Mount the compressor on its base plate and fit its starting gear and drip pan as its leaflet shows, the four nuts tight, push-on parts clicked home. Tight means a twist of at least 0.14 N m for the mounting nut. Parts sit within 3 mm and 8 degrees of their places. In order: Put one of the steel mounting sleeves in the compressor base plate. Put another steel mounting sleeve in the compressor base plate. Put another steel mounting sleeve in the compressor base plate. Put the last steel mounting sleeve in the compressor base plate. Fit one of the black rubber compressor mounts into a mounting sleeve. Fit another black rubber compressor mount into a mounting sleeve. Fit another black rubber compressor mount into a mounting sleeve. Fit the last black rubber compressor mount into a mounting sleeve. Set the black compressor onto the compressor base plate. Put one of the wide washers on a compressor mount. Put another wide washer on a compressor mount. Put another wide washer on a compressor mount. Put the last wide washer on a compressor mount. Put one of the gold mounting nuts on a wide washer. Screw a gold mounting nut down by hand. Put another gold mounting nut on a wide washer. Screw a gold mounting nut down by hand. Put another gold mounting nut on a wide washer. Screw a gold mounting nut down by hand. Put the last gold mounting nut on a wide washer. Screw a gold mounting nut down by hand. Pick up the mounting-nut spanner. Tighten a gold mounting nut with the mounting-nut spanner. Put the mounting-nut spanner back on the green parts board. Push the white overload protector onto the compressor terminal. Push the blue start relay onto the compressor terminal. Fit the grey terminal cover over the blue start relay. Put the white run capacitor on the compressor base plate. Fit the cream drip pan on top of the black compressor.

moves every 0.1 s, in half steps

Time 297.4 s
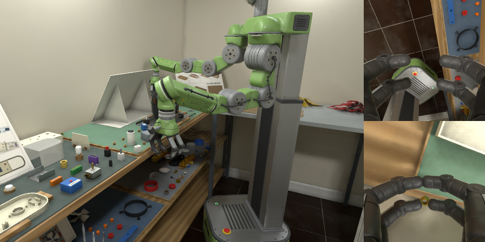C517 R452593715500600500491500400000t518492630i518504630m482512631r482489630e515532669 L488599466499600502423498564035t518526631i518475631m482474631r482525630e553555503

R503454497i500498498e497458499 L502456499e497460497
R503460497e497460499 L502462499e497462499
R501462497e497460499 L502462499e497462499
R502466499i500498499e497464499 L502466499e497464499
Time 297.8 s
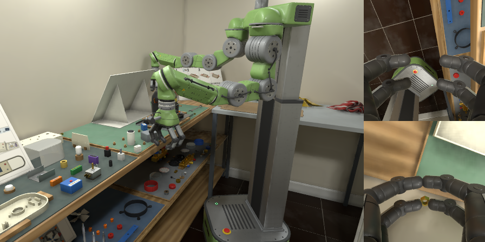C517 R452586715500600500491500400000t518492630i518505630m482512631r482489630e515524669 L488592466499600502423498564035t518526631i518475631m482474631r482525630e553547503

R504476498e497470499 L502478499e500472500
hold
L504500498
hold
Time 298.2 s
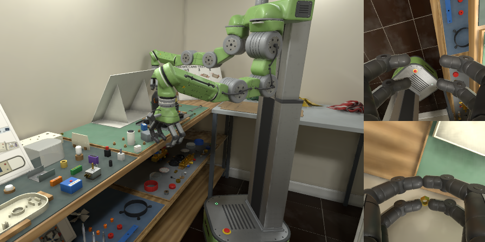C517 R452584715500600500491500400000t518492630i518505630m482512631r482489630e515520669 L488590466499600502423498564035t518526631i518475631m482474631r482525630e554544503

hold
R505496496500496500500
R519498478500478500500
R535502456500456500500
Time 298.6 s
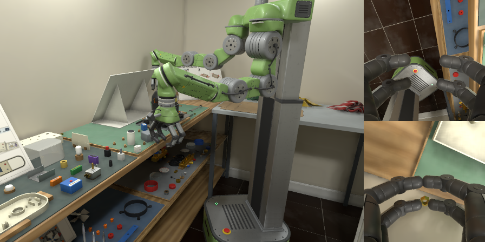C517 R454584712500600500502500400000t518492630i518505630m482512631r482489630e516522667 L488589466499600502423498564035t518526631i518475631m482474631r482525630e554543503

R550506431500434500500
R558504415500422500500
R558506406499418498500
R555506403499418498500
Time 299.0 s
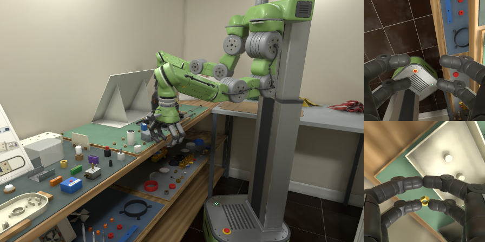C517 R466585695499600501555501416000t518492630i518505630m482512631r482489630e529533654 L488589466499600502423498564035t518526631i518475631m482474631r482525630e554543503

R550508401499422498500
R544510399498428496500
R537508398498432496500
R530508396498436496500
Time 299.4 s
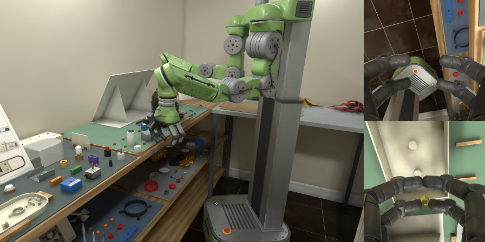C517 R474587674499600501589501454000t518492630i518505630m482512631r482489630e541537641 L488589466499600502423498564035t518526631i518475631m482474631r482525630e553543503

R524508393499438498500
R520510392497440499500
R512510391497440499500
R506508392499440498500
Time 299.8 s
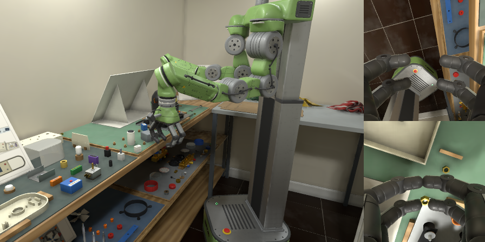C517 R477589654499600501600501491000t518492630i518505630m482512631r482489630e550539630 L488589466499600502423498564035t518526631i518475631m482474631r482525630e553543503

R500508393499440498500
R495510392497438499500
R492508394497438499500
R488506400497442499500
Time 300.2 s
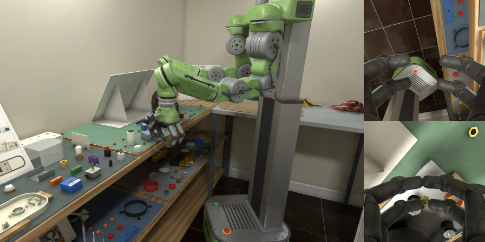C517 R476591629500600501592499540000t518492630i518505630m482512631r482489630e552541624 L488590466499600502423498564035t518526631i518475631m482474631r482525630e553543503

R486504421497454499500
R491504445498468501500
R494502472498482501500
R500500491
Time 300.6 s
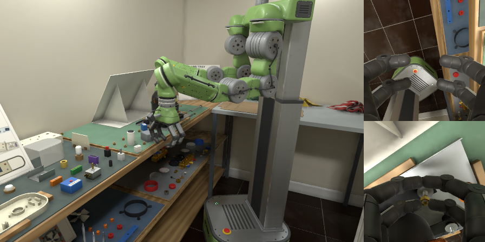C517 R474592618501600501581499558000t518492630i518505630m482512631r482489630e550541621 L488590466499600502423498564035t518526631i518475631m482474631r482525630e553543503

hold
hold
hold
hold
R502500504
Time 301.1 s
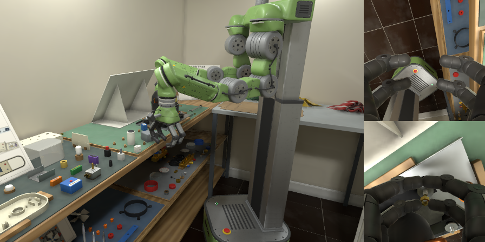C517 R474592618500600500581500558000t518492630i518505630m482512631r482489630e550541621 L488590466499600502423497564035t518526631i518475631m482474631r482525630e553543503

R500500504
hold
Ri500497498
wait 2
R503504503497500499500i500497499
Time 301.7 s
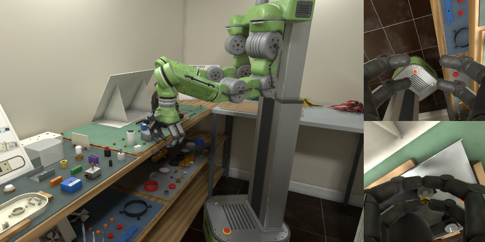C517 R473592619500600500581500558000t518492630i518505630m482512631r482489630e550541621 L488590466499600502423497564035t518526631i518475631m482474631r482525630e553543503

R502510504496500495500
R502514504e490516502 Le497498499
R501514502
R503510501
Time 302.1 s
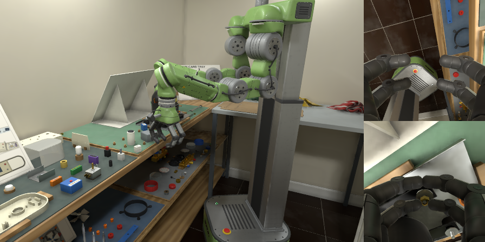C517 R473595619503600498581499558000t518492630i518505630m482512631r482489631e548544621 L488590466499600502423498564035t518526631i518475631m482474631r482525630e554543503

hold
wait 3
Rt500499500i500501499m500498499r500502499
Rt500495500i500507500m500501499r500499499
Rt500492501i500511501m500503500r500496500
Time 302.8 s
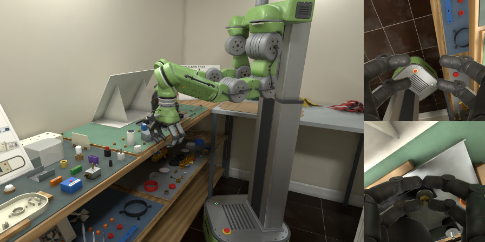C517 R474595619503600498581499558003t518489630i518508630m482512630r482488630e548544621 L488590466499600502423498564035t518526631i518475631m482474631r482525630e554543503

Ri500510501m500504500
hold
Rt500499500
Rt500501500
R499500503498500501500
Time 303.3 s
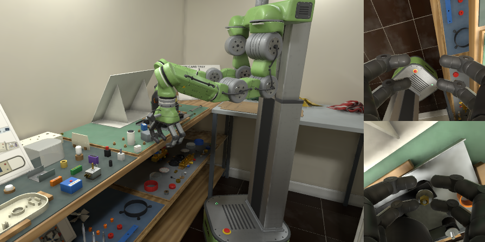C517 R474595619503600498581499558016t518484631i518516631m482516630r482485631e549544621 L488590466499600502423498564035t518526631i518475631m482474631r482525630e554543503

R486504508492500497500
R478508510488500492500i500499500
R494506487490500493500
R523502468
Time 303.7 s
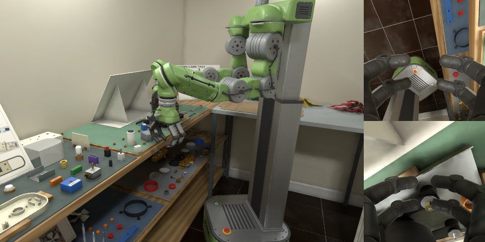C517 R471596620506600492581499558015t518485631i518516631m482518631r482484631e544543623 L488590466499600502423498564035t518526631i518475631m482474631r482525630e554543503

R541500475498500501500m500497500
R537496503m500495499
R508498532
R479500542
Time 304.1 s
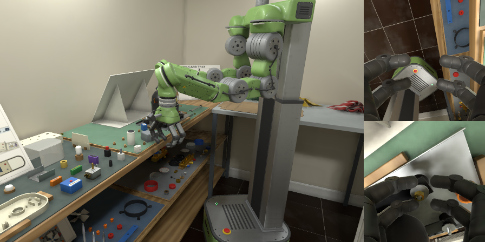C517 R477596618506599491581500558015t518485631i518515631m482515631r482483631e549544622 L488589465498600502423497564035t518526631i518475631m482474631r482525630e554543503

R462502528
R469502499r500504498
R497498469r500502499
R527496457
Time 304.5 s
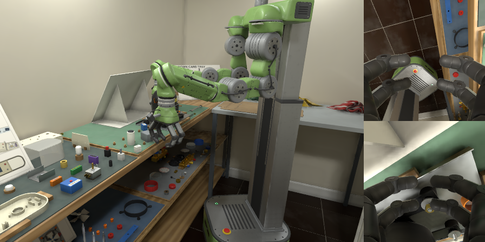C517 R471597620506599492581499558015t518485631i518515631m482517631r482484630e544543623 L487590466499600502423498564035t518526631i518475631m482474631r482525630e553543503

R540498473
R537498503
R508500532
R478500543
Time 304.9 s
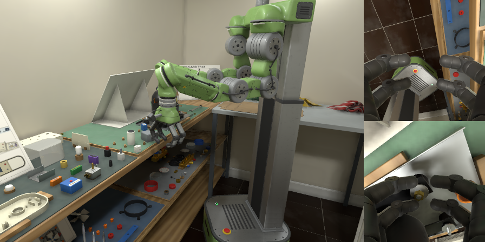C517 R477596618506599491581500558014t518485631i518515631m482515631r482483631e549544622 L488589465498600502423497564035t518526631i518475631m482474631r482525630e554543503

R463500530
R469502499
R497498469
R527496457
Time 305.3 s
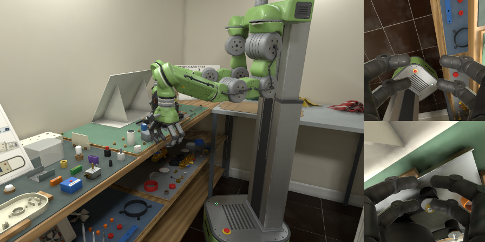C517 R471597620506600492581499558014t518485631i518515631m482517631r482485630e544544623 L487590466499600502423498564035t518526631i518475631m482474631r482525630e553543503

R542496472m500499499
R536498501m500496498
R506500532
R478502545
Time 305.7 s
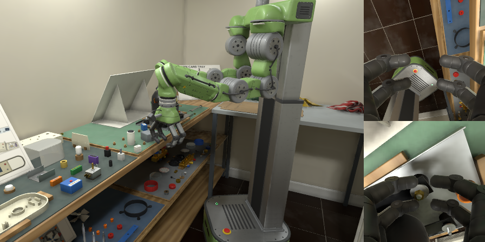C517 R477596618506599491581500558014t518485631i518515631m482516630r482483631e549545622 L488589465498600502423497564035t518526631i518475631m482474631r482525630e554543503

R463500530
R469502499
R497498469
R527498457
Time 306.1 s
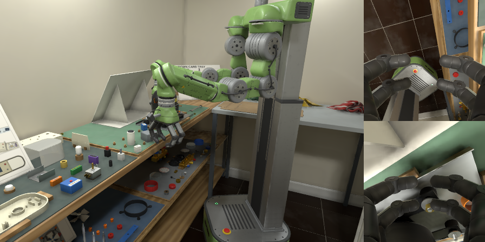C517 R471597620506600492581500558014t518485631i518515631m482517631r482485630e544544623 L487590466499600502423498564035t518526631i518475631m482474631r482525630e553543503

R542496472m500499500
R537496503m500496499
R506500532
R476502544
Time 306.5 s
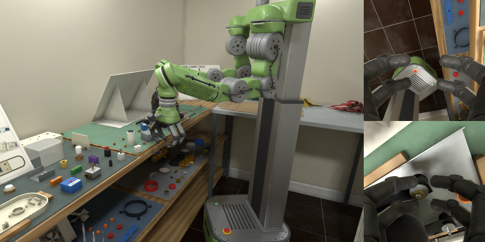C517 R477596618506599491581500558014t518485631i518515631m482516631r482483631e549545622 L488589465498600502423497564035t518526631i518475631m482474631r482525630e554543503

R462500528
R471502498
R498498470
R527498457
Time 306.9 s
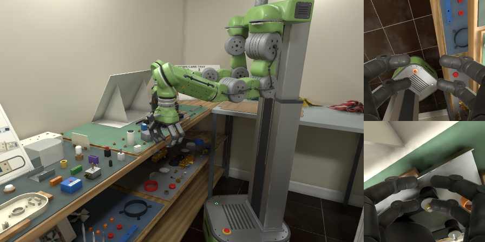C517 R471597620506600492581500558014t518485631i518515631m482516631r482485630e544544623 L487590466499600502423498564035t518526631i518475631m482474631r482525630e553543503

R542498472
R536496501
R508498532
R478500543
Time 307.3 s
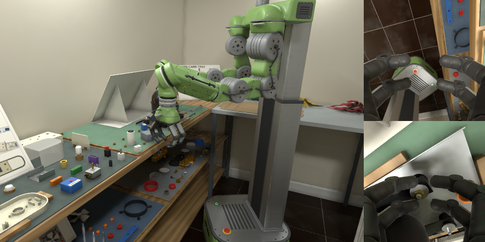C517 R477596618506599491581500558014t518485631i518515631m482516631r482483631e549545622 L488589465498600502423497564035t518526631i518475631m482474631r482525630e554543503

R462502528
R469502499
R498498470
R527496457
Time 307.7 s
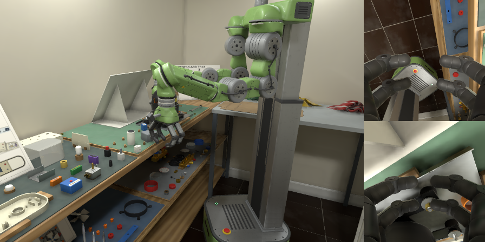C517 R470597620506600492581500558014t518485631i518515631m482516631r482485630e544544623 L487590466499600502423498564035t518526631i518475631m482474631r482525630e553543503

R542498472
R536498501
R508500532
R478500543
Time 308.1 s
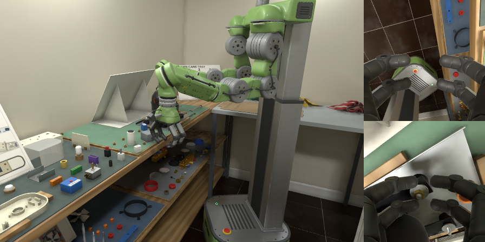C517 R477596618506599491581500558014t518485631i518515631m482516631r482483631e549545622 L489589465498600502423497564035t518526631i518475631m482474631r482525630e554543503

R463500530
R469502499
R495500469
R525496458
